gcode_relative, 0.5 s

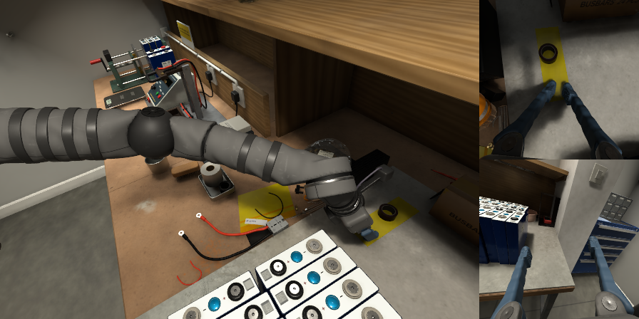R 306 -609 1008, 99 -5 -14, 1 -92 39, 124. L 785 46 818, 49 -7 -87, -14 -99 0, 14. Camera 471 -176 1359, 14 73 -67, 95 -30 -13

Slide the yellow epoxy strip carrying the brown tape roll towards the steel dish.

T2 G91 G1 X-27.5 Y-5.5 Z0.4 A0.7 B6.6 C0.1 S14.4
